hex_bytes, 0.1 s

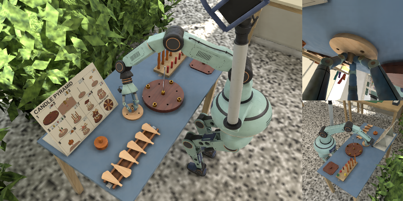R -92 1156 929, 23 74 -63, 94 0 35, 11, tips 0 -23 151, 7 5 146, -7 5 147. Base. Camera 1186, 1 76 65, 100 -1 0

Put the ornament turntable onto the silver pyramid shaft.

800800800800800800FFF8008008007F37E57FA8157EA7EE800800800
